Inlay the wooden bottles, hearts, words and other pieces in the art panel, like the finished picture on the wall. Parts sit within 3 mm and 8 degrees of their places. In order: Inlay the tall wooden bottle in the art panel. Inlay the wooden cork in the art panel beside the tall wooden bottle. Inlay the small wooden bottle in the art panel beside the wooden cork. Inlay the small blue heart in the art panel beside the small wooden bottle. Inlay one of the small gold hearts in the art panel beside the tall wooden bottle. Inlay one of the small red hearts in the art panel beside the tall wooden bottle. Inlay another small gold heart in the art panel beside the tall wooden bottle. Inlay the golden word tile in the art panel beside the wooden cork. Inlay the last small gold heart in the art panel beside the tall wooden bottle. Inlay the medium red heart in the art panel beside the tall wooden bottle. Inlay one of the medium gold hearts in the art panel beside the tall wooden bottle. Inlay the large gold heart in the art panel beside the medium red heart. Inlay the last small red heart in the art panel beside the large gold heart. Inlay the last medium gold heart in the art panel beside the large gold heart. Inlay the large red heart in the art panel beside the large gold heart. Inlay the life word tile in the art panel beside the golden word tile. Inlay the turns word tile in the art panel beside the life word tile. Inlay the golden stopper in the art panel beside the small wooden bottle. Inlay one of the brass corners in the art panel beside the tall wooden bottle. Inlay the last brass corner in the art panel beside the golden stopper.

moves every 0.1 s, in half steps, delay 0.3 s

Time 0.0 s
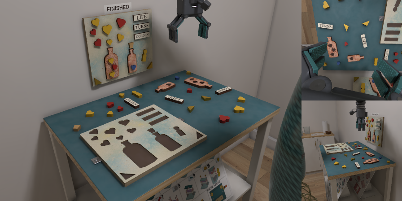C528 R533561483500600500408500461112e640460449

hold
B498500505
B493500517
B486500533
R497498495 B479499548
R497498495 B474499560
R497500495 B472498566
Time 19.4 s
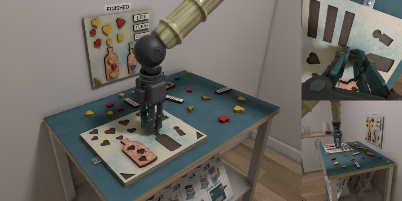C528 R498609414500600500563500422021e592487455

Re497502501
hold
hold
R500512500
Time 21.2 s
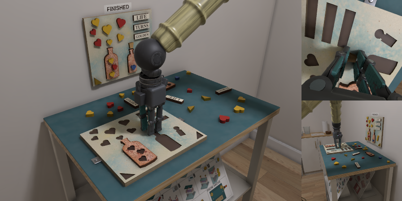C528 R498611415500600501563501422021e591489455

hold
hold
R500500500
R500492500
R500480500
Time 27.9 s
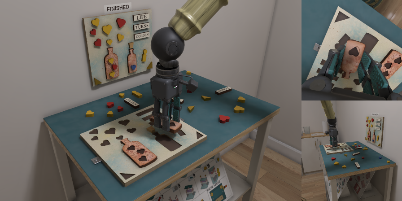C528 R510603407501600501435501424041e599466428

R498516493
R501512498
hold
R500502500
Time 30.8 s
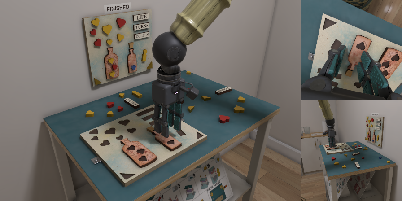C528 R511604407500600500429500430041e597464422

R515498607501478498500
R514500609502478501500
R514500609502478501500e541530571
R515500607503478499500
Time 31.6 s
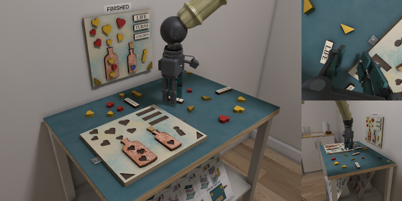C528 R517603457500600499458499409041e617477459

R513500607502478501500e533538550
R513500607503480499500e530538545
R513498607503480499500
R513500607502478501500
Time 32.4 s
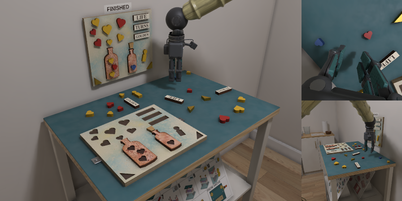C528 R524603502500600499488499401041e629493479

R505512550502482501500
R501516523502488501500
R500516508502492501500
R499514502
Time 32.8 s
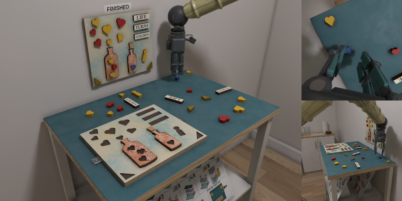C528 R527605522500600499506499400041e633504488

R500508500
hold
hold
hold
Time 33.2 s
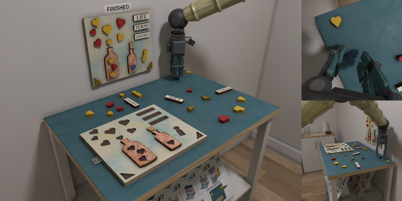C528 R527608524500600499510499400041e633505489

hold
R499498497
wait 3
R501510498500502500494
R499522497
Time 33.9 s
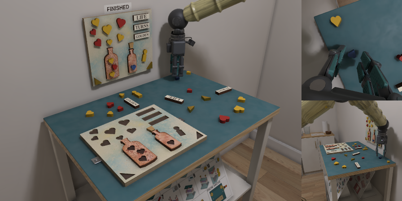C528 R527608523500600500510500400041e632505488

R499522497
R501516498
R501508498
hold
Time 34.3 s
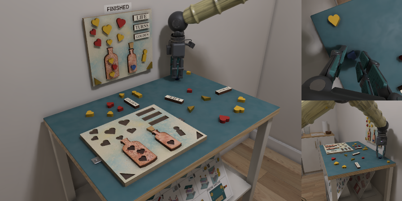C528 R526611523500600500509500400035e632506489

hold
R500500500500500500477
hold
hold
hold
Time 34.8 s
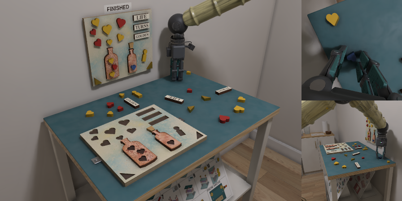C528 R526613523500600500509500400035e631506489

R501494498
R501484498
R499472497500502500500
R498460493500506500500e507486492
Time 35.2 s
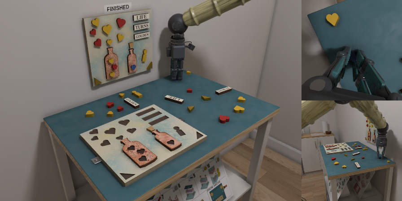C528 R527613523500600500509500400017e631506489

R496460478501510498500e506478487
R497468457501516498500
R491478434500518500500
R489486413500520500500
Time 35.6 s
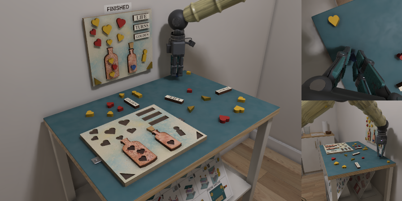C528 R526606522500600500505500400017e633503487

R488492402500520500500e489460467
R489496400500520500500e487464467
R490498398498520499500e482464463
R489498400498520499500e478464462
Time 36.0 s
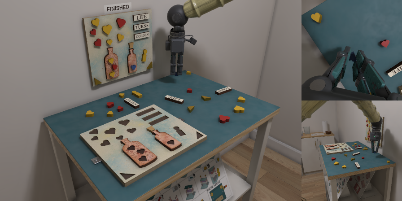C528 R525602509500600500493500400017e631496482

R488498398500520500500e475462459
R489500400500518500500
R489500400497518501500
R487500400497520501500
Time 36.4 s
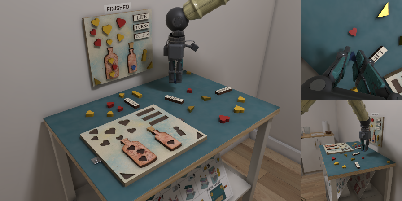C528 R522602487500600500478500403017e627487474

R487498400498520499500
R488498398500520500500e468470448
R489498400500520500500e468472448
R490500403498518499500
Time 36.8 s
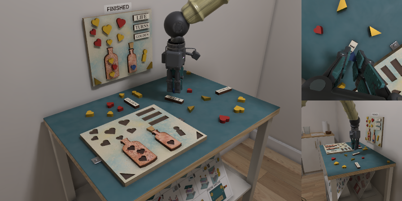C528 R519602462500600500462500408017e618477459

R489500400498518499500
R489500400500520500500
R489498400499520502500
R489498400497520501500e469480438
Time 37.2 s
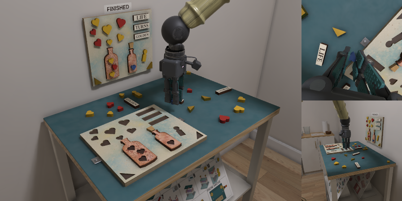C528 R517602443500600500450500414017e613472450

R489500400498520499500e469484438
R489500400498518499500e469486432
R491502409500518500500e473488433
R492502424500520500500e478490443
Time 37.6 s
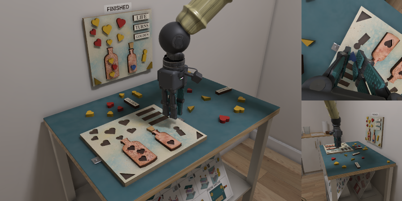C528 R515602420500600501437500422017e605466434

R495506450497518501500e483494459
R496508474497512501500
R499508491498506499500
R501510498
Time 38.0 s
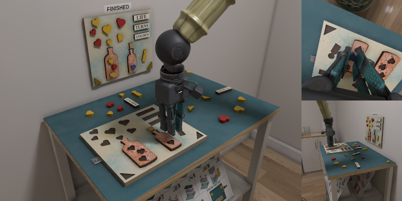C528 R512603399501600501425501434017e597462417

R499508502
hold
R500500500
hold
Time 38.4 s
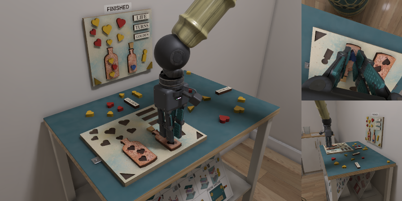C528 R512605397501600500422500437017e596463416

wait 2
R500504500
R500508500500502500500
R500512500
R501512498
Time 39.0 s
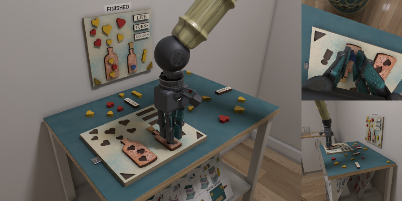C528 R512605397500600500422500437017e596463416

R501512498
R500512500
hold
hold
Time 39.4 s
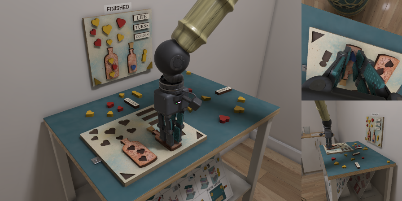C528 R512608397501600500422500438017e594464415

hold
hold
R500502500500500500512
hold
hold
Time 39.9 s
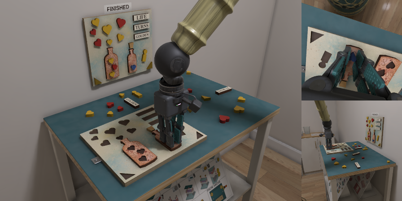C528 R512609397501600500422500438017e593464415

hold
R500492500
R500482500
R498478499
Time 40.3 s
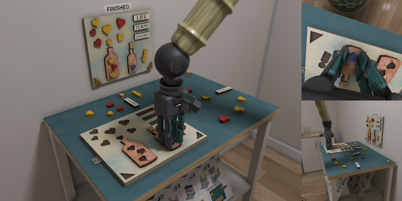C528 R512609397501600500422500438029e593464415

R497480503500504500500
R485486514500514500511
R468490528500524500500e490504499
R452492542500530500500e479514502
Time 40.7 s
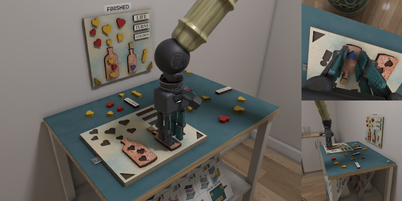C528 R512606397500600500422500438029e595463415

R437496556500534500500e467520504
R429498562502534501500e460526507
R427500565502532501500e458530506
R427500565500532500500e456532505
